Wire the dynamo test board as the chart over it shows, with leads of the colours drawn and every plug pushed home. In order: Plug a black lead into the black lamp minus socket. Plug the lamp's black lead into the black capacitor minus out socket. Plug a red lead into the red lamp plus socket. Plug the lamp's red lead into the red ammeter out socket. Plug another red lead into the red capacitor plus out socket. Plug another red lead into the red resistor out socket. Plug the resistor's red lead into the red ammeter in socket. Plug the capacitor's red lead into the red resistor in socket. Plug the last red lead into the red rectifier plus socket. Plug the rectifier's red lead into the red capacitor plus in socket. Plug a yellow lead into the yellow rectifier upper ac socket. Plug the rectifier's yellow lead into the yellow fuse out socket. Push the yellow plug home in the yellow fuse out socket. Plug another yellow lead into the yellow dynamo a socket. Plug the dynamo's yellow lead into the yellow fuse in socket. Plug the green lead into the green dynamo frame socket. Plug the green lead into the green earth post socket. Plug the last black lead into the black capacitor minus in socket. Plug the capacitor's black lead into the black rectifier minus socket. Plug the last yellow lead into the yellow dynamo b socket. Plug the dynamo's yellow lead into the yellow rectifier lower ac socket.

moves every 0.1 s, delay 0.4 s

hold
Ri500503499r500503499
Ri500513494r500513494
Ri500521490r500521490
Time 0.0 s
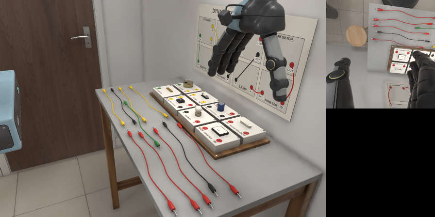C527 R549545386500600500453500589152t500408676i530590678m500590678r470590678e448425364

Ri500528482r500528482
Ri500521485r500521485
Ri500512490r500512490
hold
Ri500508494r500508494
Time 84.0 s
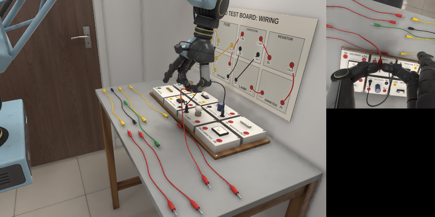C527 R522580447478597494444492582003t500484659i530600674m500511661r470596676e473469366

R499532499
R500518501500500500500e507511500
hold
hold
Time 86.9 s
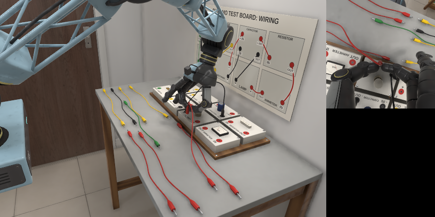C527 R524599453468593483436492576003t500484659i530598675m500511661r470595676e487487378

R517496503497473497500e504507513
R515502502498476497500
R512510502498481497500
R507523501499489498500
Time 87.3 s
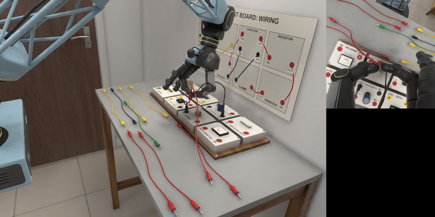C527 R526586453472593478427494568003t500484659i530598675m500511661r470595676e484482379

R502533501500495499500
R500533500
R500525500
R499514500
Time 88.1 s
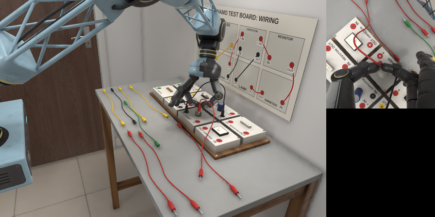C527 R534599454487593467406499535003t500484659i530598675m500511661r470595676e489490385

hold
R500500500
R500501498499500500500
R497502491498500499500
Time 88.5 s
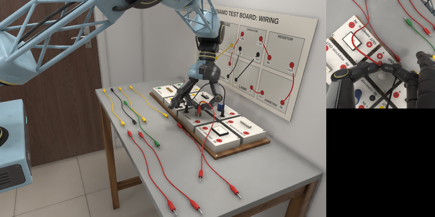C527 R534601454487593467406499535003t500484659i530598675m500511661r470595676e489490385

R495503487497500498500
R496502490497500498500
R499503497
R500504501
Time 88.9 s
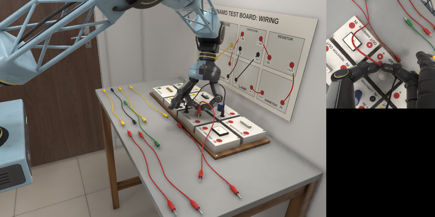C527 R534601453487593466406500535003t500484659i530598675m500511661r470595676e489490385

R500504500
R500504500
R500503500
R500503500
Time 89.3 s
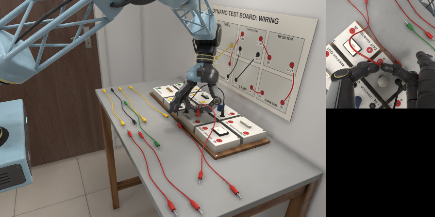C527 R533602450489592463406503535003t500484659i530598675m500511661r470595676e488488385

R500503500
hold
hold
hold
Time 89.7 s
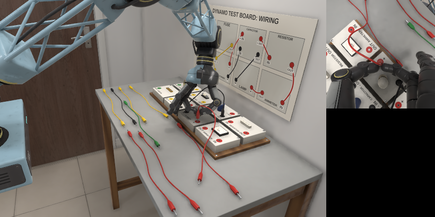C527 R533604450489592463406503535003t500484659i530598675m500511661r470595676e489489385

R500500500
hold
hold
R500501500t500516490m500475483r500501499
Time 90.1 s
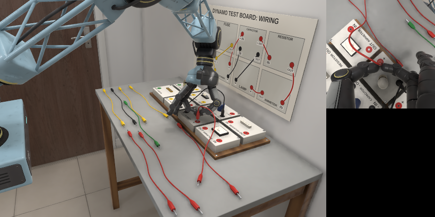C527 R533604450489592463406503535003t500484659i530598675m500511661r470595676e489490385

R500503500501500501500t500518488m500473480
R500504500502500505500m500472480r500500499
R500505499504501510500i500499500
R500506499504500510500r500499501
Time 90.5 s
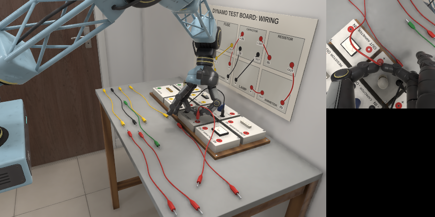C527 R533604450489592463406503535003t500484659i530598675m500511661r470595676e489490385

R500506499502500506500
Ri500498501m500471479
R499504500
hold
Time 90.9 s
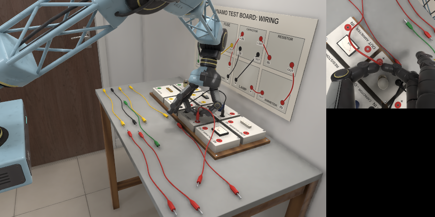C527 R533605450482592466407495535003t500485658i530598676m500511661r470595676e491493383

hold
Rt500521486m500467474
R499504500t500524483m500464469
Rm500463468
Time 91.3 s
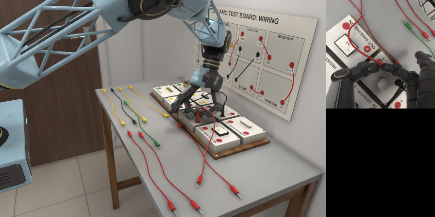C527 R533606450478592467407490535003t500485658i530595676m500512662r470594677e492495383

hold
R499504500
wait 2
R499507499
R500509499
R500510499
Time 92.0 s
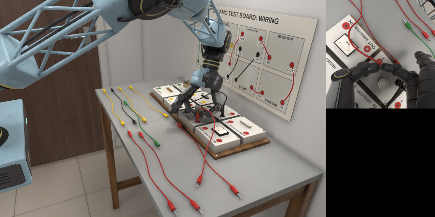C527 R533606450478592467407490535003t500485658i530595677m500512662r470594677e492495383

R500509499
R499509499
hold
R499510500
hold
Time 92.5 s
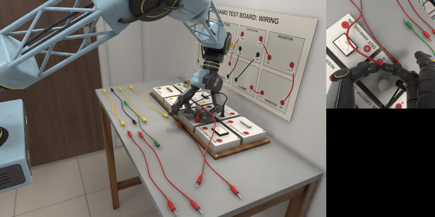C527 R533607450478592467407490535003t500485658i530595677m500512661r470594677e493496383

hold
R499507499t500522485i500502498m500465472r500503498
R499505499t500511492i500514492m500480485r500515492
R499503499t500499498i500520489m500499496r500522487
Rt500494500i500523486m500507499r500527482
R500502500t500493501i500517488m500509499r500517487
R500500500i500508493m500509501r500510492
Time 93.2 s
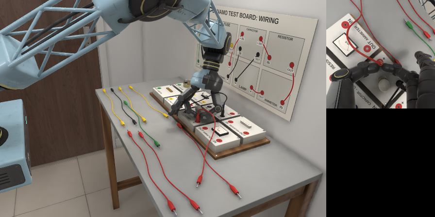C527 R533607450478592467407490535003t500485658i530595676m500512661r470595676e493496383

Rt500497501i500505495m500504501
Ri500504496m500500501
Rm500499500
R501498501
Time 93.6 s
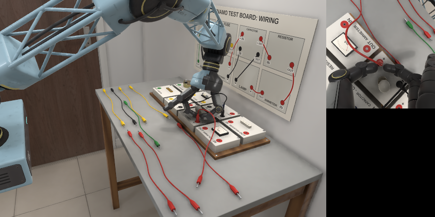C527 R533608450478592467407490535014t500480657i530620661m500518660r470622659e493496383

R502489506
R504477512
R506461517e495493508
R507450518
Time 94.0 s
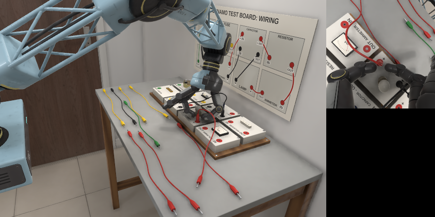C527 R533608450478592467407490535018t500478658i530624657m500519660r470624657e493496383

R505448510
R501453500500500500500
R499467483501500500500
R497483467501501499500
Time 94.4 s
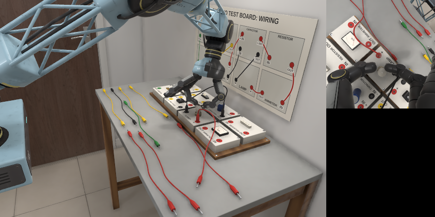C527 R535595456478592468407490535017t500478658i530625657m500519660r470624657e492494385

R494502452502501499500
R493516444503501499500
R493526441503501499500
R493531442502501499500e490493455
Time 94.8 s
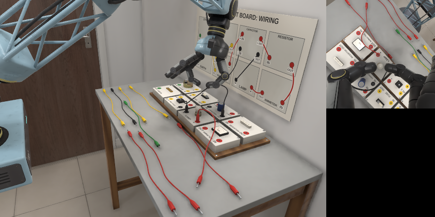C527 R535578453478592469407490535017t500478658i530625657m500519660r470624657e487486384

R493533443502501498500e491496457
R494534443503501498500
R493533443503501499500
R493533444502501499500
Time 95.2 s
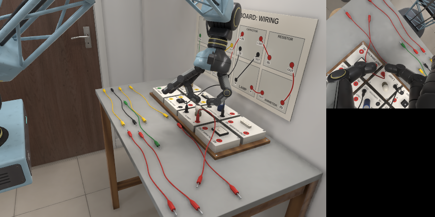C527 R533586429480594472407491536017t500478658i530625657m500519660r470624657e481478365

R493530449502501498500
R494526456502501498500
R496521470
R498516484501500500500
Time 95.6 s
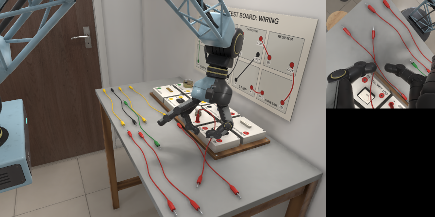C527 R530601404482595476407492537017t500478658i530625657m500519660r470624657e477477347

R500509495
hold
R500500500
hold
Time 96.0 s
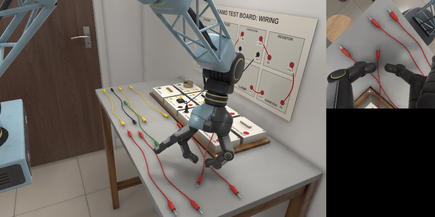C527 R528612388484596479408493538017t500478658i530625657m500519660r470624657e473477336

R499501499
R498506494e500503495
R497511489500501500500e501505492
R497512489e502505493
R498512493e503505496
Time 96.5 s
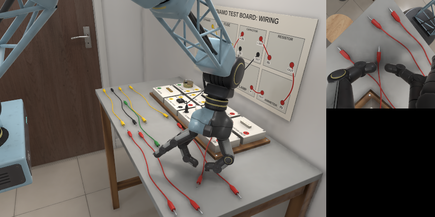C527 R528613387484596479408493538017t500478658i530625657m500519660r470624657e474478335

R499511497e504505499
R500509499e504505500
R500505500e502503501
Re501501501
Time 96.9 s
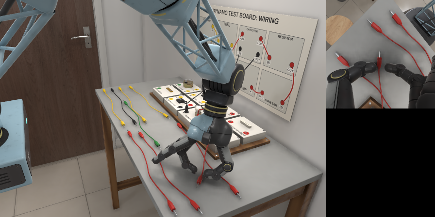C527 R527617383483596479408492539017t500478658i530625657m500519660r470624657e474480332

R499501501
hold
Rt500501500m500498500
R499499500t500504500m500495500
